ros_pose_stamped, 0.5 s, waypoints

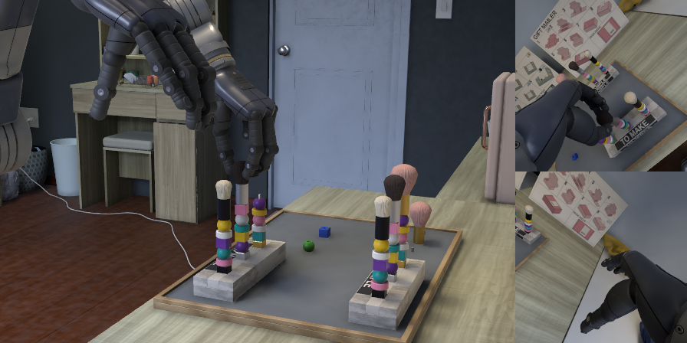R 460 -245 1098, 0 0 -100, 100 0 0, 96, tips 15 -12 123, 21 106 124, 4 106 125, -13 107 122, -28 104 102. L 415 76 976, 0 1 -100, -98 21 1, 19, tips 15 -28 124, 24 -62 125, 6 -63 125, -10 -40 59, -21 -40 53. Base. Camera 822 -856 1198, -37 90 -22, 92 38 1
right_pose: {position: {x: 0.4598, y: -0.2447, z: 1.0982}, orientation: {x: -0.707, y: -0.707, z: 0.001, w: 0.000}}
right_gripper: {position: 0.0960}
right_thumb: {thumb_x: 0.0149, thumb_y: -0.0120, thumb_z: 0.1231}
right_index: {index_x: 0.0211, index_y: 0.1056, index_z: 0.1242}
right_middle: {middle_x: 0.0039, middle_y: 0.1063, middle_z: 0.1253}
right_ring: {ring_x: -0.0125, ring_y: 0.1067, ring_z: 0.1216}
right_little: {little_x: -0.0282, little_y: 0.1043, little_z: 0.1022}
left_pose: {position: {x: 0.4154, y: 0.0762, z: 0.9756}, orientation: {x: -0.628, y: 0.778, z: 0.005, w: 0.001}}
left_gripper: {position: 0.0194}
left_thumb: {thumb_x: 0.0152, thumb_y: -0.0282, thumb_z: 0.1243}
left_index: {index_x: 0.0241, index_y: -0.0624, index_z: 0.1253}
left_middle: {middle_x: 0.0065, middle_y: -0.0627, middle_z: 0.1252}
left_ring: {ring_x: -0.0095, ring_y: -0.0397, ring_z: 0.0587}
left_little: {little_x: -0.0211, little_y: -0.0397, little_z: 0.0531}
base: {forward: 0.0000, left: 0.0000, turn_left: 0.000}

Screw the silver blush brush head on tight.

right_pose: {position: {x: 0.4598, y: -0.2441, z: 1.0979}, orientation: {x: -0.707, y: -0.707, z: 0.001, w: 0.000}}
left_pose: {position: {x: 0.4148, y: 0.0774, z: 0.9749}, orientation: {x: -0.183, y: 0.983, z: 0.005, w: 0.001}}
left_gripper: {position: 0.0043}
left_thumb: {thumb_x: 0.0162, thumb_y: -0.0422, thumb_z: 0.1203}
left_index: {index_x: 0.0222, index_y: -0.0544, index_z: 0.1233}
left_middle: {middle_x: 0.0055, middle_y: -0.0567, middle_z: 0.1232}
left_ring: {ring_x: -0.0105, ring_y: -0.0414, ring_z: 0.0567}
left_little: {little_x: -0.0211, little_y: -0.0407, little_z: 0.0518}
base: {forward: 0.0003, left: 0.0000, turn_left: 0.000}
